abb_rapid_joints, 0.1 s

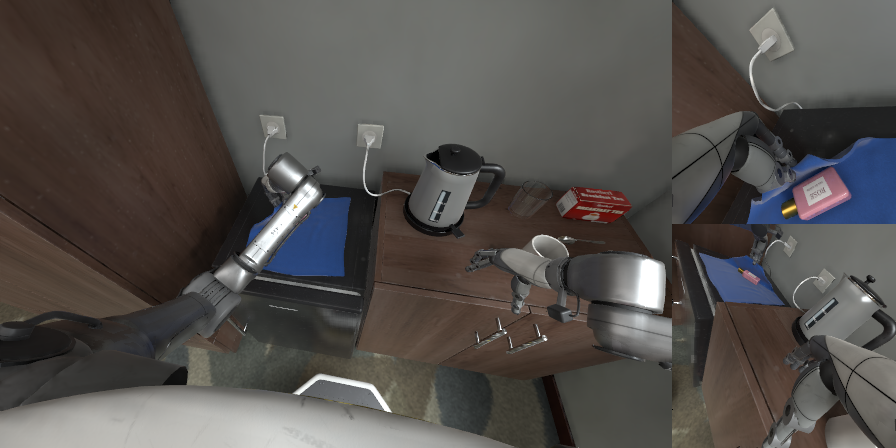R joints 34 91 -76 141 25 -35 54, 430 -302 862, -4 -3 -100, 82 57 -5, 104, tips 9 -10 133, 25 112 135, 6 113 135, -11 113 131. L joints 26 15 -22 94 -12 -100 70, 655 277 811, 1 0 -100, -66 -75 -1, 0, tips 17 -39 135, 26 -54 136, 4 -54 135, -11 -52 132. Torso joints 723. Base. Head 10 52. Camera 129 11 1415, 60 11 -79, 17 -99 0
T_ROB_R: MoveAbsJ [34.1,90.9,-75.7,140.7,24.8,-35.5,53.9], vmax, fine, tool0;
T_ROB_R: g_MoveTo 103.7;
T_ROB_R: Set_thumb [8.8,-10.0,133.1];
T_ROB_R: Set_index [24.9,112.3,134.9];
T_ROB_R: Set_middle [6.5,112.7,135.3];
T_ROB_R: Set_ring [-11.4,113.1,131.3];
T_ROB_L: MoveAbsJ [25.7,15.1,-21.8,94.2,-12.4,-99.8,70.4], vmax, fine, tool0;
T_ROB_L: g_MoveTo 0.0;
T_ROB_L: Set_thumb [16.6,-39.4,135.0];
T_ROB_L: Set_index [25.8,-54.0,135.7];
T_ROB_L: Set_middle [3.9,-54.4,134.7];
T_ROB_L: Set_ring [-11.3,-51.6,131.7];
Set_torso [723.5];
Set_base [0.0,0.0,0.0];
Set_head [9.8,52.0];

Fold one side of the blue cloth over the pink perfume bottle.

T_ROB_R: MoveAbsJ [34.2,91.0,-75.7,140.8,24.9,-35.6,53.9], vmax, fine, tool0;
T_ROB_R: Set_thumb [8.8,-9.9,133.1];
T_ROB_R: Set_index [24.9,112.2,134.9];
T_ROB_R: Set_middle [6.5,112.7,135.4];
T_ROB_R: Set_ring [-11.4,113.0,131.4];
T_ROB_L: MoveAbsJ [23.4,13.0,-24.2,96.5,-14.9,-101.8,71.9], vmax, fine, tool0;
T_ROB_L: Set_thumb [22.5,-81.7,113.5];
T_ROB_L: Set_index [18.7,-30.8,124.6];
T_ROB_L: Set_middle [5.2,-43.4,128.5];
T_ROB_L: Set_ring [-11.3,-51.9,131.6];
Set_torso [722.6];
Set_base [0.2,-0.2,0.0];
